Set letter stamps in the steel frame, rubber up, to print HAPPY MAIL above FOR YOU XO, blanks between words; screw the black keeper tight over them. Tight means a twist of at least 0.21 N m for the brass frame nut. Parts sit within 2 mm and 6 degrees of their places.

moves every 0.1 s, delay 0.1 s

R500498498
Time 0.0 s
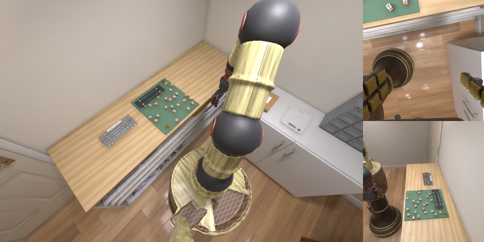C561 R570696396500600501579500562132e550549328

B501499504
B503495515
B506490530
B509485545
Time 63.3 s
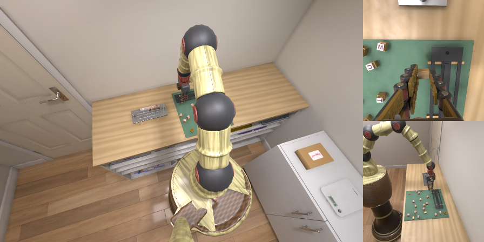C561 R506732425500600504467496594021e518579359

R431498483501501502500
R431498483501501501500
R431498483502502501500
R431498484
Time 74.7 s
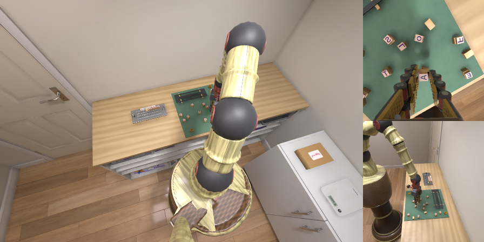C561 R560732402502600500596498472021e551573350

R429498502500514500500
R429498502500514500500
R428498502500515500500
R428499503500516500500
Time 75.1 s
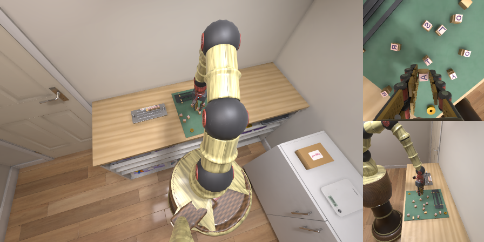C561 R532732403504600499589496454021e534572351

R427499503499516500500
R427499503499516500500
R428499503499517500500
R428499502500517500500
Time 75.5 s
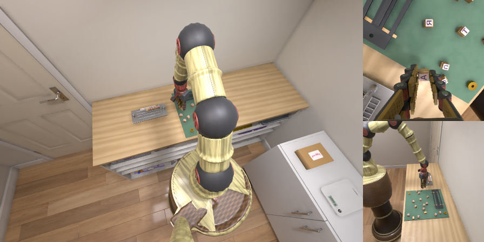C561 R504732405505600497576494436021e516574352

R428499503500517500500
R428498502499516500500
R428499502499516501500
R427499503499515501500
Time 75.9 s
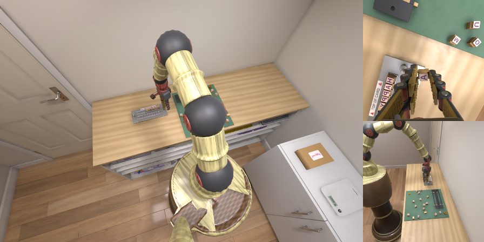C561 R475732406505600495560493420021e500579352

R428499503499515501500
R429499503499514500500
R435501503500513500500
R443504503500512501500
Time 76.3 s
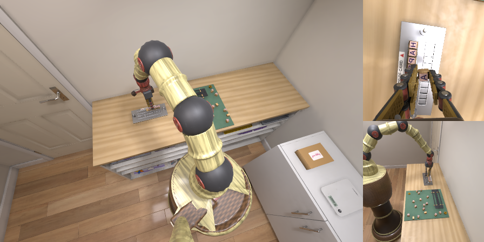C561 R447732408505600492543491410021e486586351

R458508502500511501500
R472511501500510501500
R486512500500506501500
R495510500
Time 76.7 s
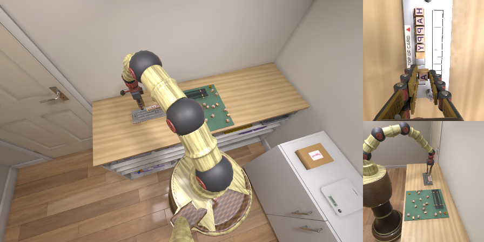C561 R431736409504600491529491405021e477595351

R501505500
R502501500
hold
hold
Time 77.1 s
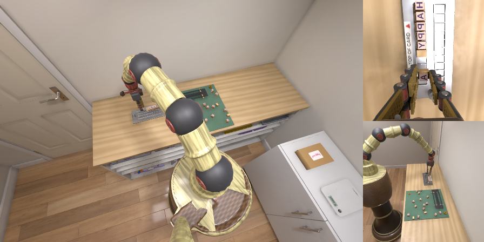C561 R430738409503600491528491405021e475598352

hold
hold
R502498500
R503498500
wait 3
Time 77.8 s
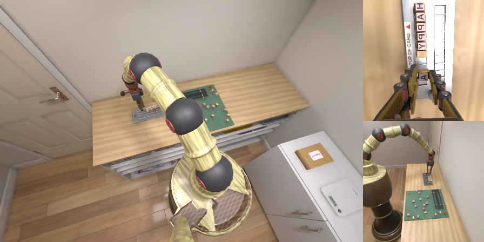C561 R431738409503600491528491405021e476598352

hold
R501500500
R501501501499501501500
R501503500
R501503500
R502504499
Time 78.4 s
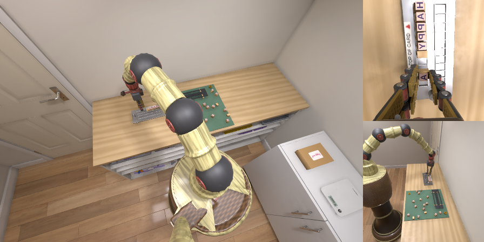C561 R431739409502600490528490404021e476599353

R502505499
R502505499
R501505500
R501504500
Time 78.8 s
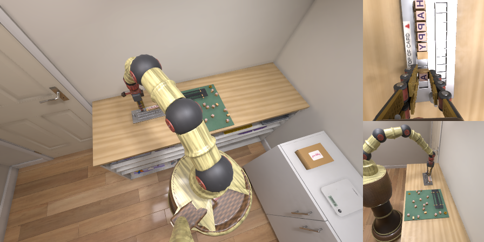C561 R431742409502600490528490404021e475601353

R501504500
R501504499
R501504499501500500500
R501503499502500501500
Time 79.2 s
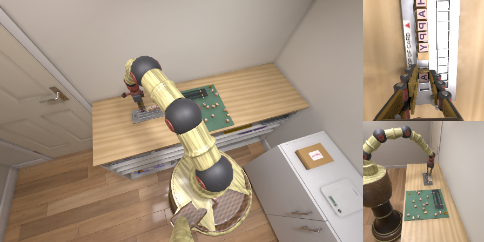C561 R431744409502600490528490404021e475603354

R502502499503500501500
R502501498504500501500
R502500498504500501500
R501500498503500501500
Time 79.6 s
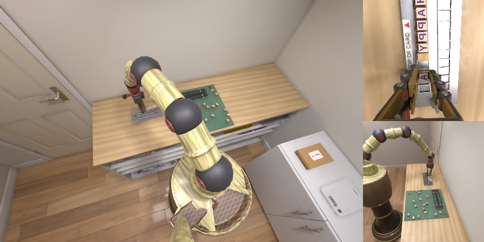C561 R431746409501600494528494404021e475602353

R502500499501500501510
R501500499500500500507
R501500500500500500500
hold
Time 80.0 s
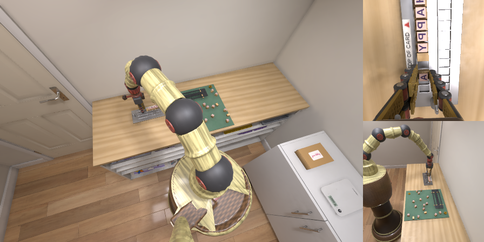C561 R431746409500600497528497404021e475601353

hold
hold
R502499499
hold
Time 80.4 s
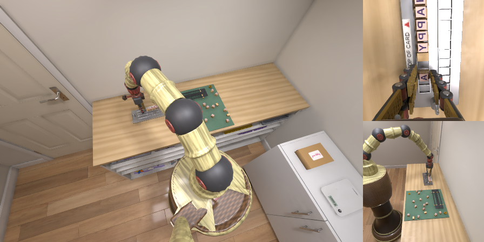C561 R431747409500600497528497404028e475601352

R502497499
hold
hold
hold
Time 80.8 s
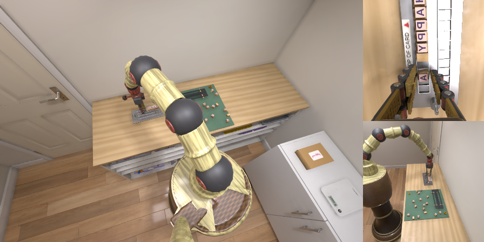C561 R431746409500600497528497404029e475601352

R501488500
R503477500
R513465504500503500500
R527463507500506500500
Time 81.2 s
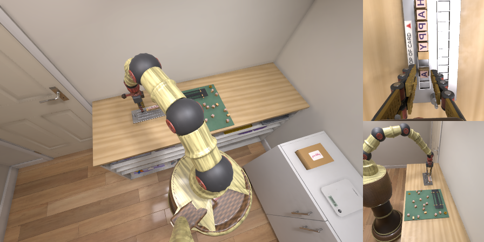C561 R431741409500600497528497404029e476598351

R546472516500509500500
R560485521500510500500
R569497524499512500500
R569498525500512500500
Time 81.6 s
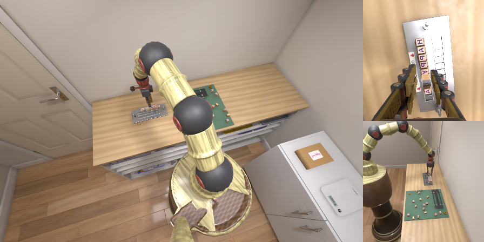C561 R450732416500600498516498401029e486588353

R569500523500513499500
R568498523501514499500
R568498523501515499500
R568498523501515499500
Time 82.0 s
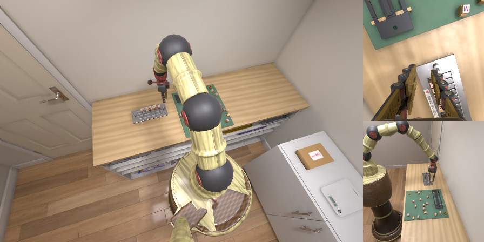C561 R477732425499600498497498400029e501586358

R568499524501516499500
R568499524501516499500
R568499523501516499500
R567498523501516499500
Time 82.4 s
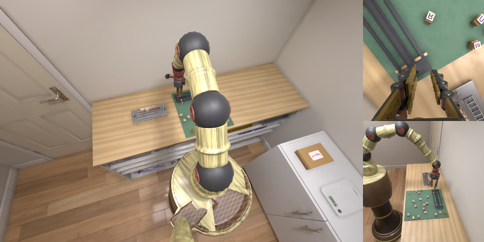C561 R504732435499600498475498403029e516587363

R567498523501516499500
R567498523500516499500
R567498523501515499500
R567498524501514499500
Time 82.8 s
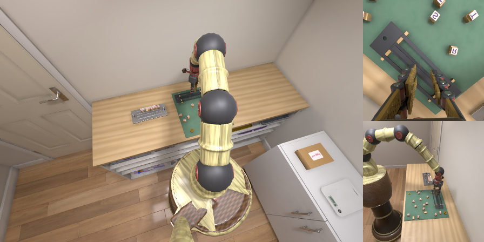C561 R531732444498600499454498411029e531591367

R567498523501514499500
R566499522501514499500
R560503520501513498500
R551508517501511498500
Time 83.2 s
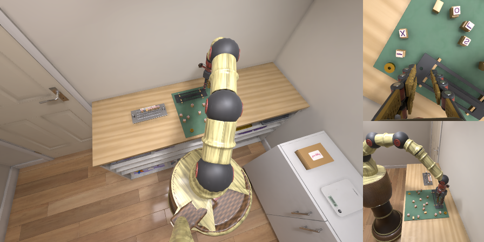C561 R557733454498600500438499422029e545598370

R533515511501510499500
R518519506501509499500
R505518501501506499500
R501511499
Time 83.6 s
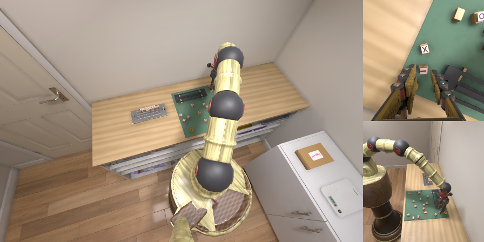C562 R569740458499600500428499431029e553608373

R499504498
hold
hold
R500498499500500500500
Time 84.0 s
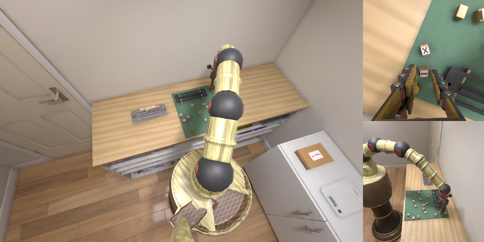C561 R570742458500600500427500431029e554610374

hold
hold
R499499499
R499500499
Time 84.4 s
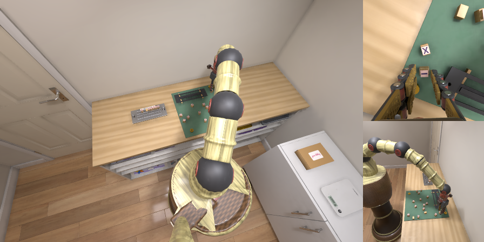C562 R570742458500600500427500431029e553610374

R499504498
R499506498
R499508498
R500508499500500500489
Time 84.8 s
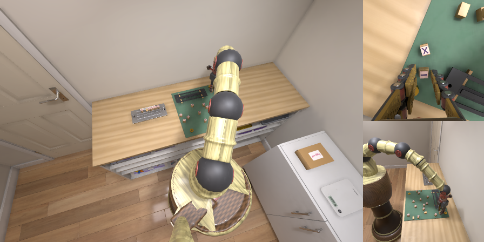C561 R570745458500600500427500431029e553612375

R500506498
R500503498
hold
hold
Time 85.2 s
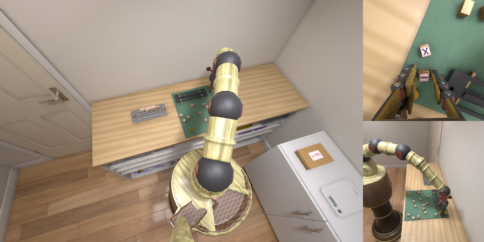C562 R570747458500600500427500431029e553614375

hold
hold
hold
R500498499500500500495
Re500501505
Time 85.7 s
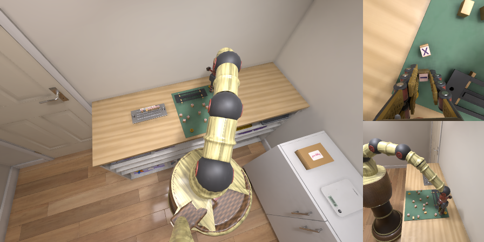C561 R570747458500600500427500431022e553614375

hold
hold
hold
R499488497
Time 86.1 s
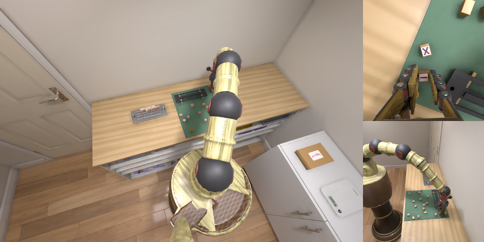C562 R570747458500600500427500431021e554614376

R498477497500499500500
R493465496501492500500
R484463492500483500500
R468470486499475500500
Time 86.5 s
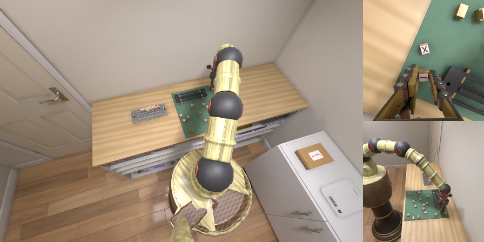C562 R569741458500600500430500429021e553608374

R454481482498470500500
R445493478498466500500
R444496479499463501500
R445498478499461501500
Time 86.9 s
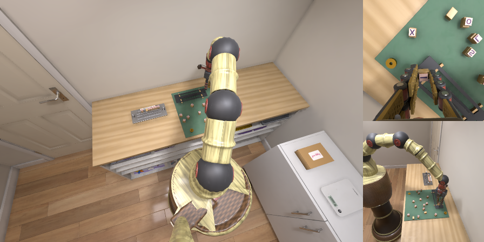C561 R552732452500600500463500407021e543596371

R446498478499459501500
R446498477498457501500
R445498478498455500500
R445497479499454500500
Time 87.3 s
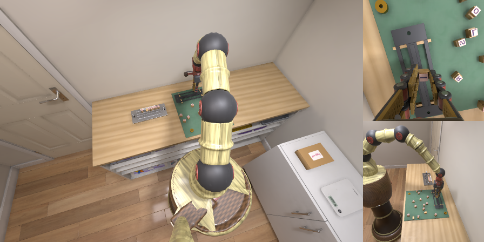C561 R531732444501600498519498402021e532591368

R445498478499453500500
R446498478499453500500
R446498478498452500500
R445497478499451500500
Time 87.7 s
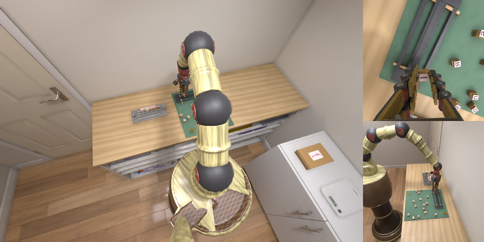C561 R509732436503600498574497433021e519587364

R445498478499451499500
R445499478500451499500
R445498478499451499500
R445498479500451500500
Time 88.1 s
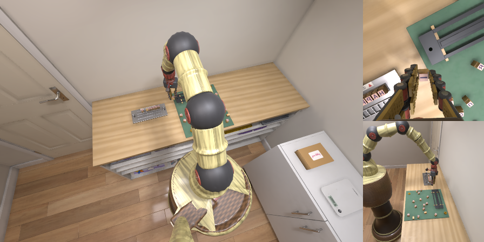C561 R487732428506600500600494495021e505585360

R445498480500452500500
R446498479500453500500
R445498478500454500500
R445498479500456500500
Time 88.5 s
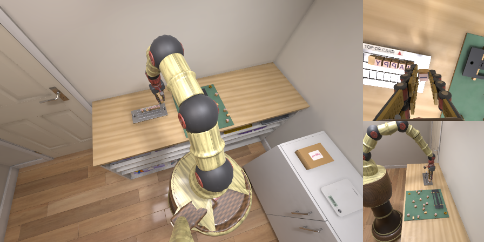C561 R465732420506600504581493558021e493585354

R446499479501457500500
R448499480501459500500
R451500481501461501500
R459502484500463501500
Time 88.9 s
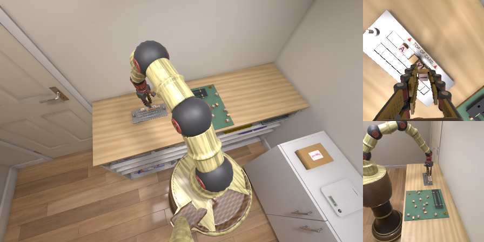C561 R443732412504600508534491594021e482585348

R467506487500465501500
R478509491500469501500
R486511494500473501500
R494509497500483501500
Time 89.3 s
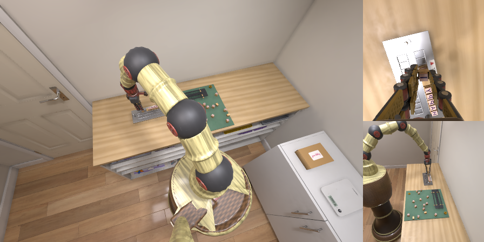C561 R429735407499600509486491599021e475588346

R499507498
hold
hold
R501498500
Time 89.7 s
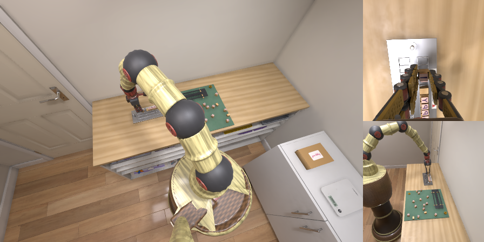C561 R427738406497600509471490595021e474591346

hold
hold
R502499500500499500500
R502500500
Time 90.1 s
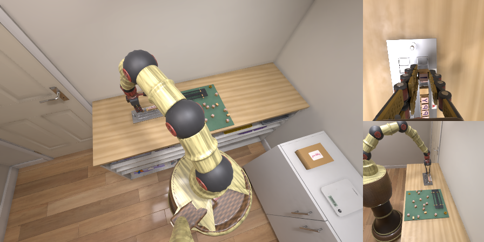C561 R427738406497600509471490595021e474591346

R502502500
R501503500
R501504500
R501505499
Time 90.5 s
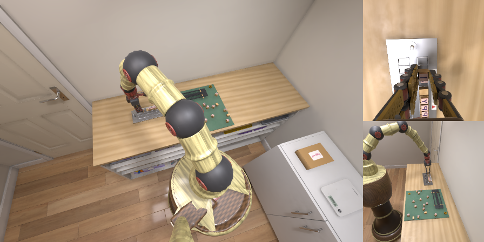C561 R427740407497600509470491595021e474592346

R502505499
R502505499
R501504500
R501504500
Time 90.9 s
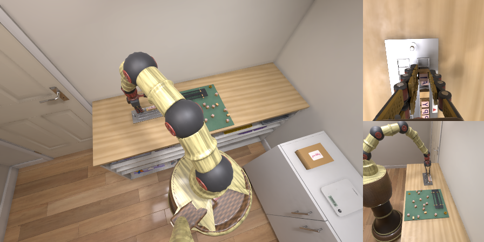C561 R427742406497600509470491595021e473593347

R501504500
R502504500
R502503500499500500500
R501502500498500500500
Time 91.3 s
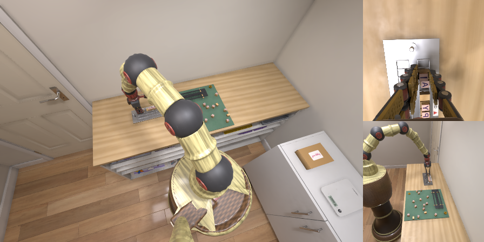C561 R427745407497600509470491595021e473595348

R501502500497500499500
R501502500496500499500
R501500500497500499500
R502499500498500499510
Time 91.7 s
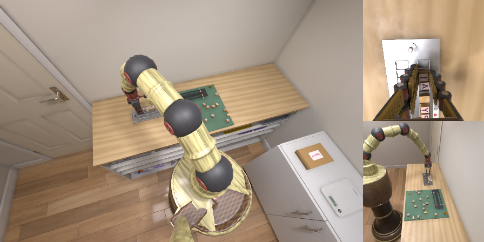C561 R426746407498600505470494595021e472598349

R502499500499500500507
hold
hold
hold
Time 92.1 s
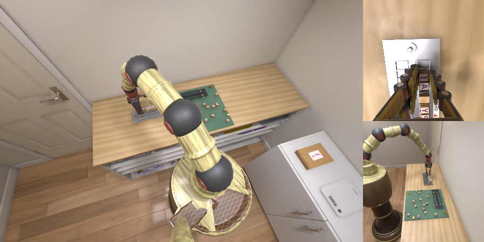C561 R427746407499600503470497595021e472599350

hold
hold
hold
hold
R501488500
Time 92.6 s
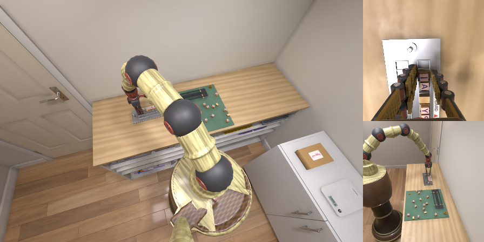C561 R427746407499600503470497595029e472599350

R502477500500501500500
R507467501500508500500
R517467500500517500500
R530474502500526500500
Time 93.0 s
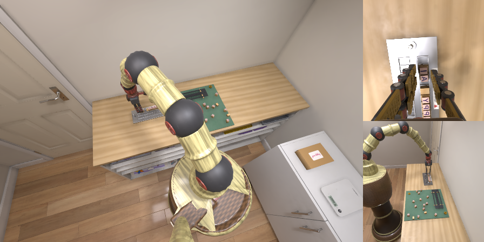C561 R428738407499600503477497597029e474593348

R542483503500532500500
R549493504499536500500
R551496505499538500500
R551499503499540499500
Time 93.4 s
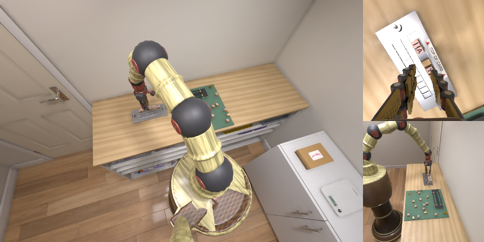C561 R444732409500600503522497598029e482584348

R550498503500542499500
R550498503500544500500
R551498503500545500500
R550498504500547500500
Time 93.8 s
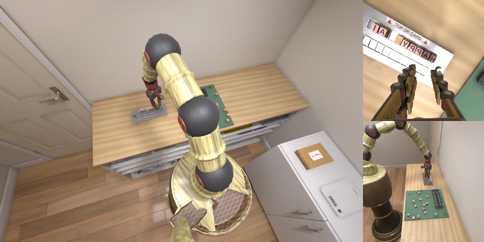C561 R464732410501600502573498569029e493581350

R550498503500548499500
R550499503499549499500
R550499503500550500500
R549498504500551500500
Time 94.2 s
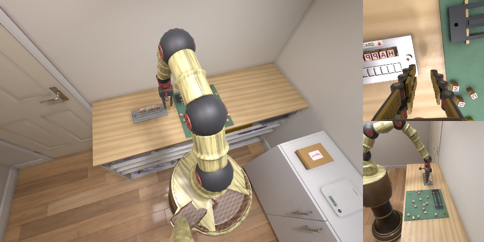C561 R484732412502600500600498509029e503578353

R549498503500551500500
R549498502500551499500
R549499502500551499500
R549498503501551499500
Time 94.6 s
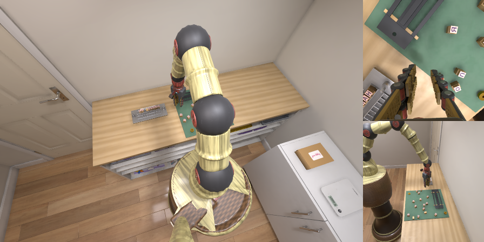C561 R503732413501600499581499441029e514577355

R549498503501551500500
R549498503501551499500
R549498503500550499500
R548498503500549499500
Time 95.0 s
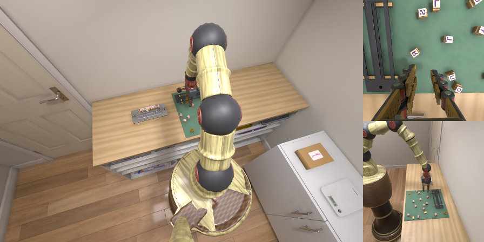C561 R523732415500600499523500403029e526576356

R548498503500548499500
R548499502500547499500
R546500502501545499500
R541503502501542499500
